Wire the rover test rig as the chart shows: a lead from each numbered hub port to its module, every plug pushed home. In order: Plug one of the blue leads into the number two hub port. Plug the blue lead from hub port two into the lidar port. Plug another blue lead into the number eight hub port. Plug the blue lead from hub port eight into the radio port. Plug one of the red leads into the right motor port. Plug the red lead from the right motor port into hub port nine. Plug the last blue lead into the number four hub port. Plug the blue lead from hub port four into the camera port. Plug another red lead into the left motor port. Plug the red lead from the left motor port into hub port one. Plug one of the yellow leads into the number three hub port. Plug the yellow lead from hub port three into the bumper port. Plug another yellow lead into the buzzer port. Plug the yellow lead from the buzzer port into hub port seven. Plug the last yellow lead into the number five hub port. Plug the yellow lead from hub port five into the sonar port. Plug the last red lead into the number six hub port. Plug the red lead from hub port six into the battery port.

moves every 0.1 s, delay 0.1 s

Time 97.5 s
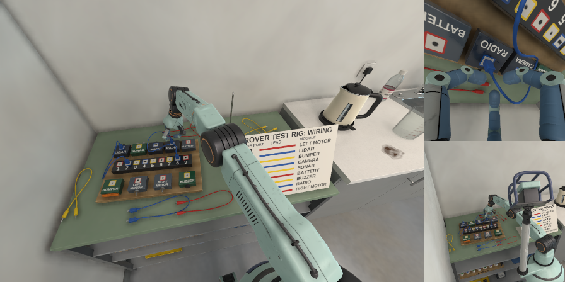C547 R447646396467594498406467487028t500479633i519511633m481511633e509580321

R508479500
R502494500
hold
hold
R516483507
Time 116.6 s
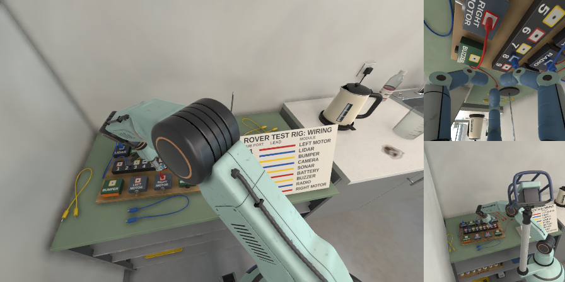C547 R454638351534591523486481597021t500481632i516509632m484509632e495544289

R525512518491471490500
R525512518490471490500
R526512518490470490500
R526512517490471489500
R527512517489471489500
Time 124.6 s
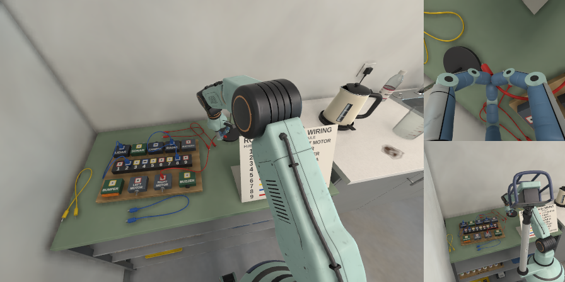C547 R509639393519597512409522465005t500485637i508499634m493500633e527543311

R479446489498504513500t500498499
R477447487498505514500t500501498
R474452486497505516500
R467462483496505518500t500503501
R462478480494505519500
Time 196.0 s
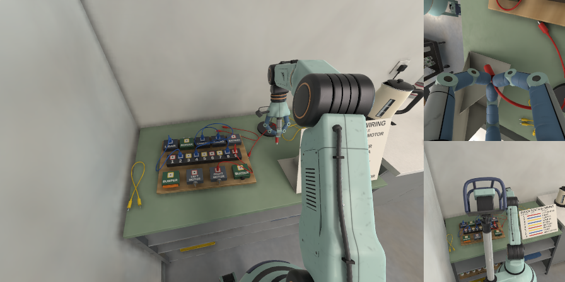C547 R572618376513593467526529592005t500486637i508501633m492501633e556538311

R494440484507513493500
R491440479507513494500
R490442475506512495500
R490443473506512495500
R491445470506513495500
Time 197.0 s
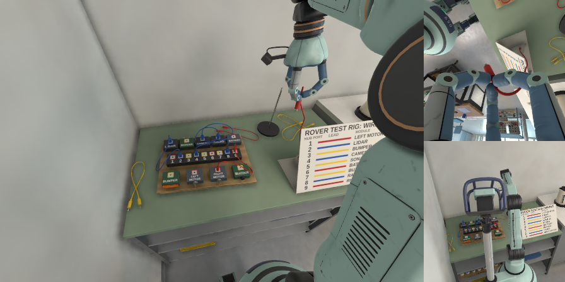C547 R563560348521596484571496571005t500486637i508501633m492501633e550511272

R490547482503518493500
R482554492503514494500
R468552500504511495500
R456543505504509496500
R449536507505507497500
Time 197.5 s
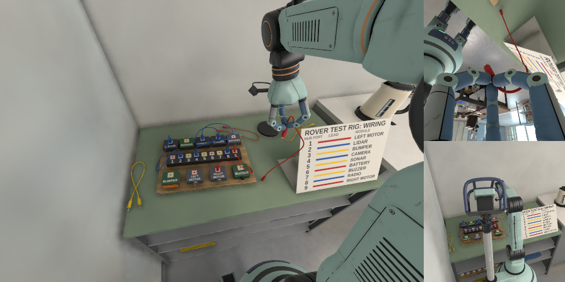C547 R551585339529594484588480543005t500486637i508501633m492501633e547510266

R446534509506506497500
R446533509506506498500
R447533509506505498500
R448535510506505498500
R449538510506505498500
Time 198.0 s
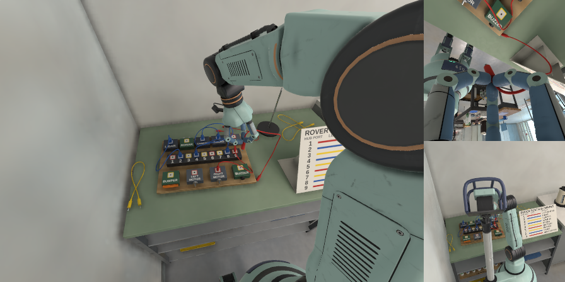C547 R525602343534593489590471532005t500486637i508501633m492501633e538514275

R450540510506504498500
R451540510507504498500
R452541509507504499500
R451543508507504499500
R453542507507503498500
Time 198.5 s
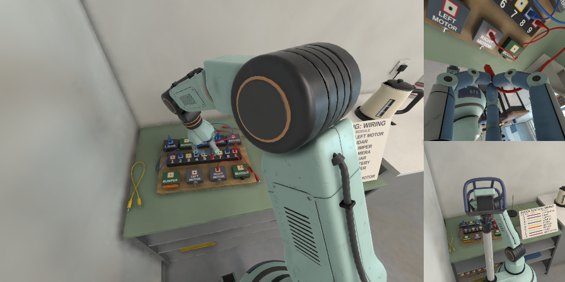C547 R498624348538592497591463520005t500486637i509501633m492501633e521526289

R454542507508503499500
R471536505505502500500
R490529502
R499521501501500501500
R500514501
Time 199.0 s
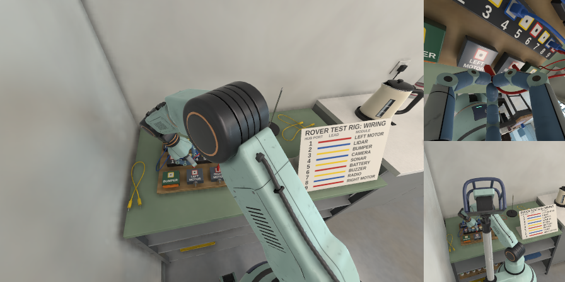C547 R480646350541591503590459512005t500486637i509501633m492501633e505541296

R500508500
R500503500
hold
hold
hold
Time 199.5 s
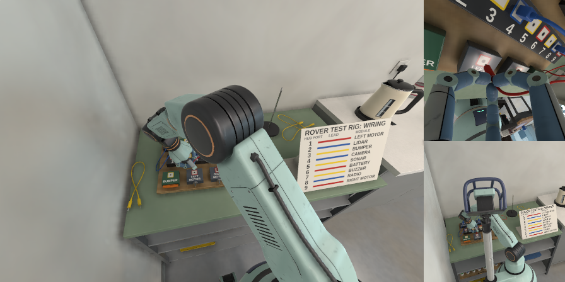C547 R480649350540591503591460511005t500486637i509501633m492501633e505542297

R501505499502498502500
R502509497504497503500
R502507497
R500504499
R500505500
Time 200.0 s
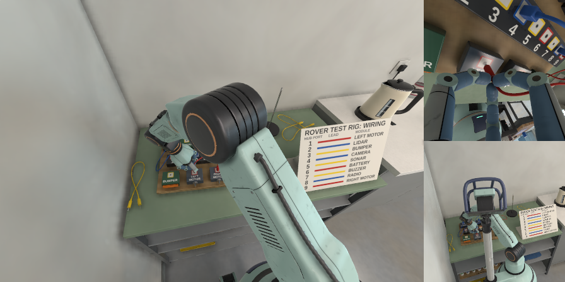C547 R480652350538592508591462512005t500486637i509501633m492501633e505540296

R500505500
R500505500
R500505500
R500505500
hold
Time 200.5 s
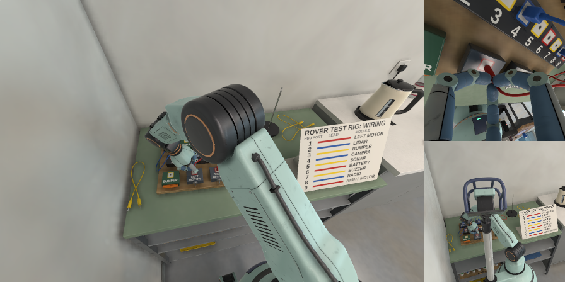C547 R480653350538592508592462512005t500486637i509502632m492501632e505541297

Rt500503499
Rt500504498
hold
R500505500500500501500i495498497m505498497
R501507500499500502500t500503498
R501509500499500503500
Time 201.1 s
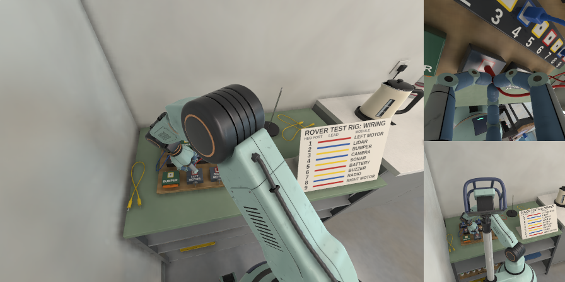C547 R480654350537593508592463512005t500487636i509503632m492502633e505541297

R501510500499500503500
R500511500499500503500
R500510500
R501509500500500501500
R501506500500500501500
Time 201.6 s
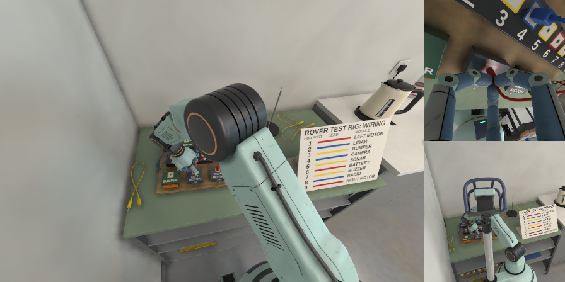C547 R480656350532594507593467513005t500488635i510503632m491503632e506541298

hold
hold
R501503500t500490498i509509500m489509500
R501500500t500488498i511511500m487511500
R501499500t500489497i513512501m486512501
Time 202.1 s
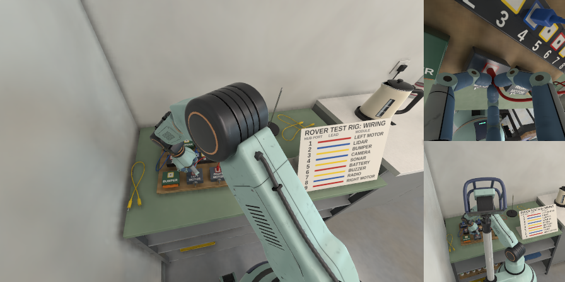C547 R480657350531595507594468513012t500484634i512505632m489505631e506541297

R501497500t500497499i506505501m494505501
R500496500i501500501m500500501
R499495500t500502500i498498500
R498490500i498498500m502498500
R497482500t500501500
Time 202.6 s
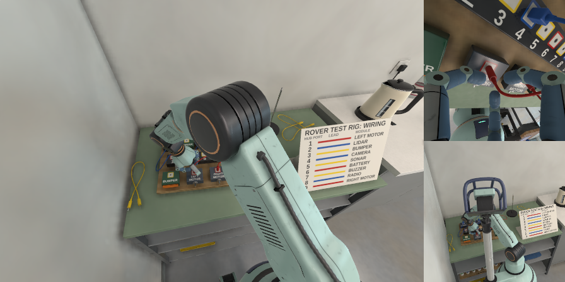C547 R480654350532595507594468513029t500478632i519512633m481512633e507539296

R493473499i499499500
R490469498
R492479498
R497494500
hold
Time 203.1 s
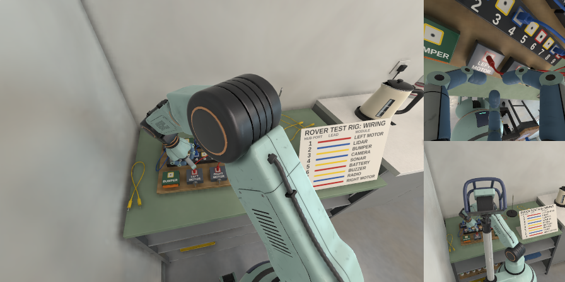C547 R476642349531595507594468513028t500478633i519511633m481511633e508536293

hold
R479483499
R463468497499498500500t500502499i497498498m503498498
R489471491493488501500t500502500i498499500m503498500
R525479486486477502500t500502499i496498498m504498498
